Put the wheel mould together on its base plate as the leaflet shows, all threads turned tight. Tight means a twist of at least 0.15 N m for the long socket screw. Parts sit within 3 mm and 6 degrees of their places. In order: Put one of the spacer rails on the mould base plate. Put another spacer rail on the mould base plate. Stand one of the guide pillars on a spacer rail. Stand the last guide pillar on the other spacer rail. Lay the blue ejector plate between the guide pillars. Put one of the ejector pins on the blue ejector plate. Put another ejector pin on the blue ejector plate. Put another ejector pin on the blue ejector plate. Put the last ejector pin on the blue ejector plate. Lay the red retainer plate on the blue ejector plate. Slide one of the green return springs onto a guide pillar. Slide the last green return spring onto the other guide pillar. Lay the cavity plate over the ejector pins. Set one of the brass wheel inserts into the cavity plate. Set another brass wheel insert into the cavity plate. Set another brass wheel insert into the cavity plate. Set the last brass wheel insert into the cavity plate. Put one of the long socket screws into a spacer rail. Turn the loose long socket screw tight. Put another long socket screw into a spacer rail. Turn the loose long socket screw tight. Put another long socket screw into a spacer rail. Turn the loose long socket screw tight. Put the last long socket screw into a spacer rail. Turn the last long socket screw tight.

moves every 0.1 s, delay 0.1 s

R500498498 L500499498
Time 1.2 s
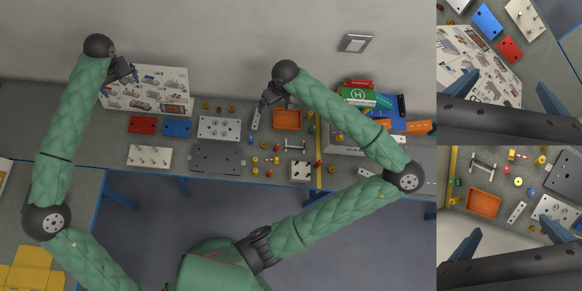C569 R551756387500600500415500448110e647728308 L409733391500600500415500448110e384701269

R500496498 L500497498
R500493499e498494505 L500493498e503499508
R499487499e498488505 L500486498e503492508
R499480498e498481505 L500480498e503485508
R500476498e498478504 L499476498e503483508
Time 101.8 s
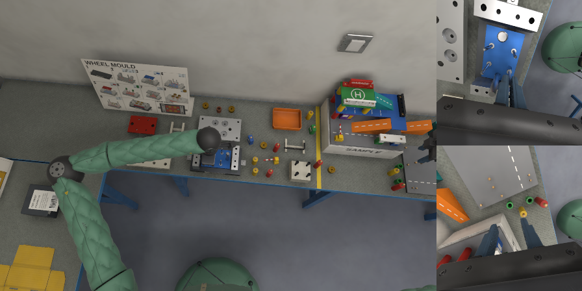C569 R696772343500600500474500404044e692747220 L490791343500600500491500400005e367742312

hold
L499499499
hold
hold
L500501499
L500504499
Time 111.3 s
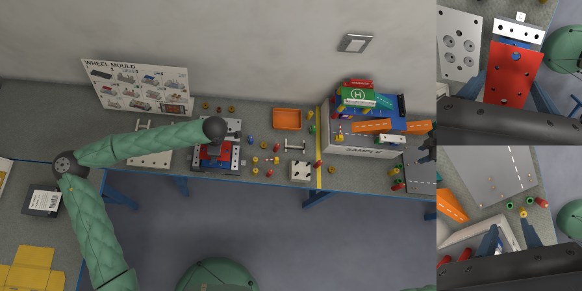C569 R696772343500600500474500404044e692747220 L495782349500600500491500400084e373737315

hold
hold
hold
L499501499
L499504500
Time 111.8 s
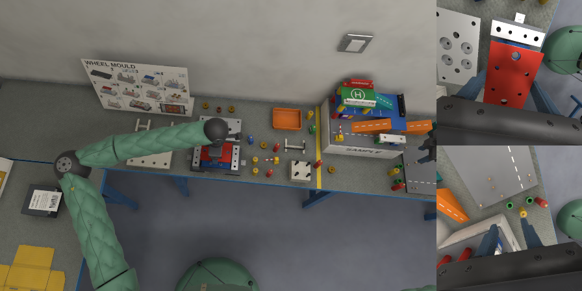C569 R696772343500600500474500404044e692747220 L496784349500600500491500400084e374738316

L499507500
L499508499
L499510499
L499510499
L499509499
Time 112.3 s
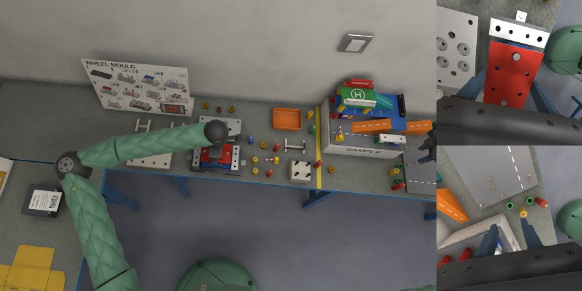C569 R696772343500600500474500404044e692747220 L496789349500600500491500400084e374741316

L499506499
hold
hold
hold
L499501499
L499505499
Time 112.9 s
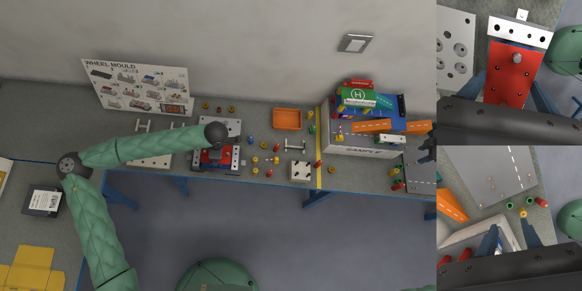C569 R696772343500600500474500404044e692747220 L496791349500600500491500400084e374742316

L499508499
L499508499
L499513499
L499518499
L499519499
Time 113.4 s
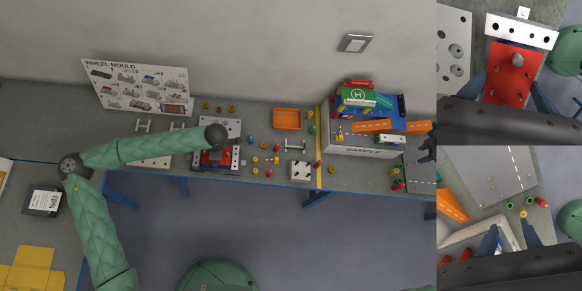C569 R696772343500600500474500404044e692747220 L496797349500600500491500400084e374745316

L499516499
L500510499
L500506499
L499502499
hold
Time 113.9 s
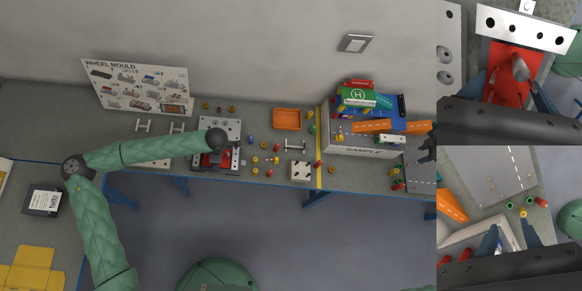C569 R696772343500600500474500404044e692747220 L496805349500600500491500400084e374750316

hold
R499498499500500500495 L499501499500500500518
hold
hold
hold
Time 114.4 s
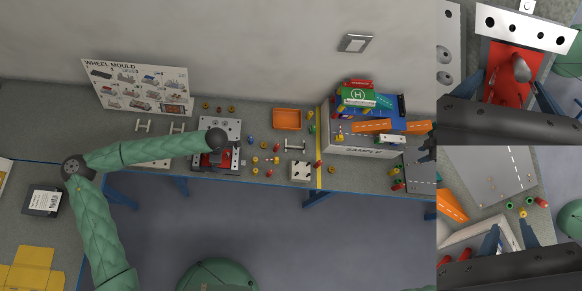C569 R696772343500600500474500404039e692747220 L496805349500600500491500400102e374750316

R499499498 L499497499
R499504497 L499490499e504494502
R500511496 L499481499
R500523497 L500468499
R499533498 L499457499
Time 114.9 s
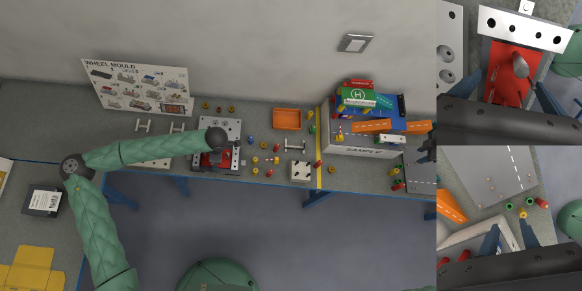C569 R696775342500600500474500404039e692748219 L496802349500600500491500400102e374747316

R498541499 L497449499500498499500
R499541499 L494449499500493500500
R499536499 L489458500500485500500
R499526499 L486471501500478500500e496484496
R499517499 L482481501500474500500e492488494
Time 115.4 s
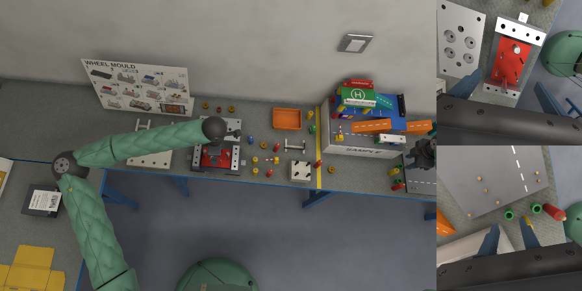C569 R696795342500600500474500404039e693750216 L494779349500600500502500400102e372736314

R499510499 L480485501500472500500e490491493
R499504499 L478491501500471500500e487497492
L475493502500469500500e487495491
L474497501500468500500e485498490
L473498501500467500500e484498489
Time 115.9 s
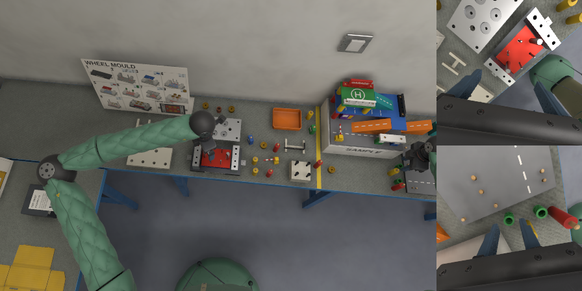C569 R696801342500600500474500404039e693750215 L484773350500600500550500414102e364731309

L473499501500467500500e486500490
L473498502500468500500
L473498502500467500500
L473498501500467500500
L473499501500467500500
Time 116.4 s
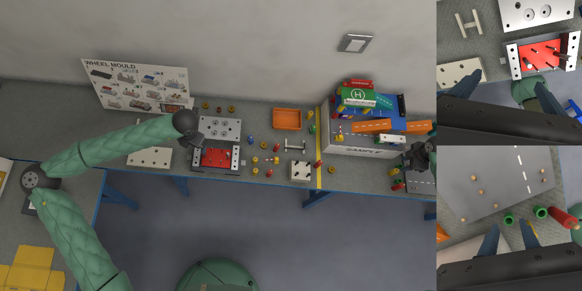C569 R696801342500600500474500404039e693750215 L470772351500600500590500457102e354730301

L473499502500468500500
L473499502500467500500e487497488
L473499501500468500500
L473498501500467500500
L473499502500467500500
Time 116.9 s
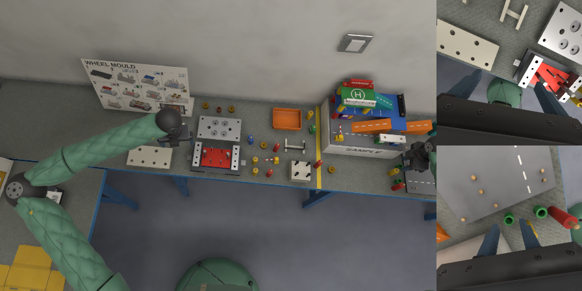C569 R696801342500600500474500404039e693750215 L456772352501600500599499515102e345729293

L474499502500468501500
L473499502500467501500
L473499501500467500500e489500488
L472499501500467500500e489498487
R499498499 L473498501500467500500
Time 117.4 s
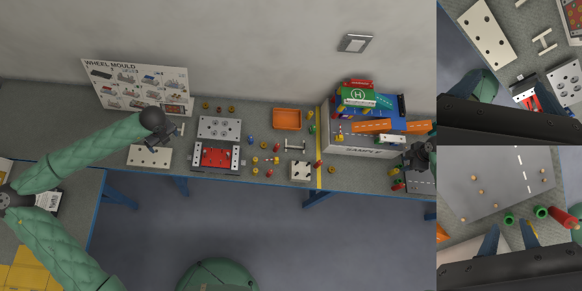C569 R696801342500600500474500404039e693750215 L443773354500600500573500569102e337729285

L473498502500467500500
L472499502500468500500
L471499502500470500500
L470499502500476500500
L470499502500484500500
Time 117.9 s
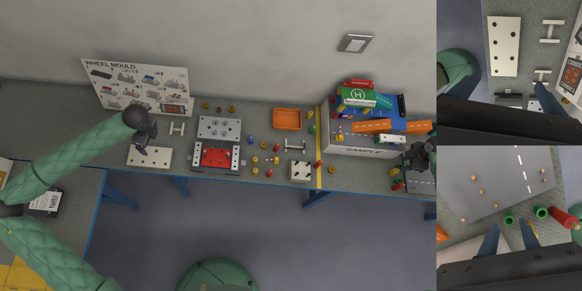C569 R696801342500600500474500404039e693751215 L429772355500600500524500597102e330729276

L476499501500493500500e494501492
L484499500e497500496
L493499499e501499501
L497499499
hold
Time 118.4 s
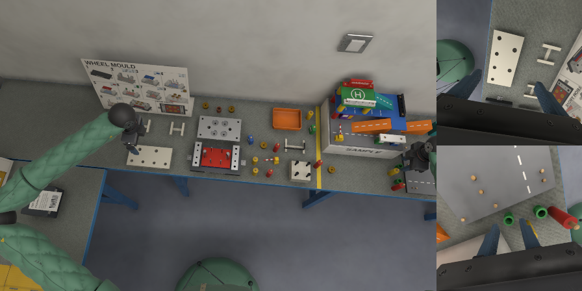C569 R696801342500600500474500404039e693750215 L419773356500600500509500600102e326730271

hold
R499501499
R499506499
R499511499
R499513499
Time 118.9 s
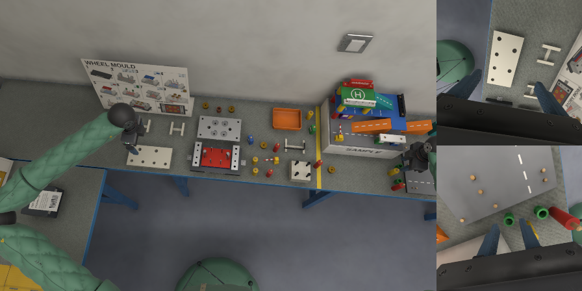C569 R696802342500600500474500404039e693751216 L419772356500600500509500600102e326730270

R499510499
R499506499
L499499499
R500499499
hold
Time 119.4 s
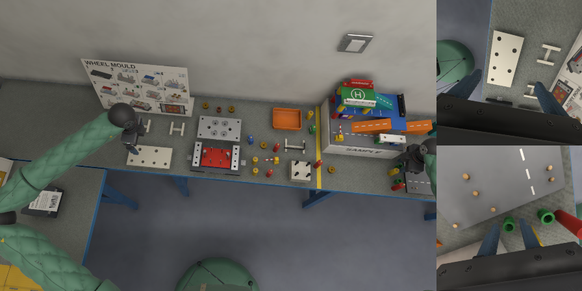C569 R696808342500600500474500404039e693751215 L419772356500600500509500600102e326730270

hold
R499498499500500500461
hold
hold
hold
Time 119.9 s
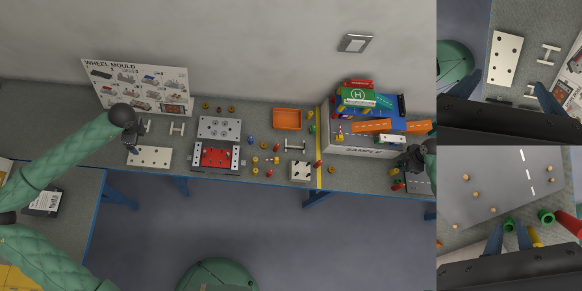C569 R696808342500600500474500404022e693751215 L419772356500600500509500600102e326730271

R499496500
R499490500
R499482499
R499468499
R499456499
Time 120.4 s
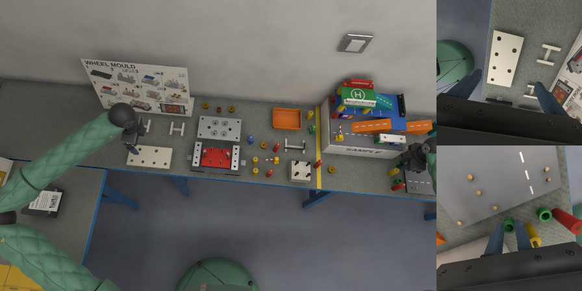C569 R696803342500600500474500404022e693751216 L419772356500600500509500600102e326730271

R497448499
R493447499
R484453499
R472463500
R459477501500499500500
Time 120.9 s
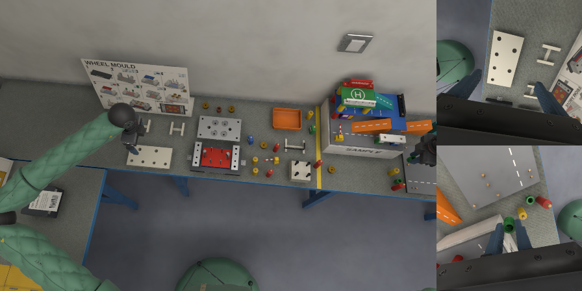C569 R692779342500600500473500404022e693749218 L419772356500600500509500600102e326730270

R449489501e497496513
R444495501500498500500
R443497501
R443499500500498501500
R443499501
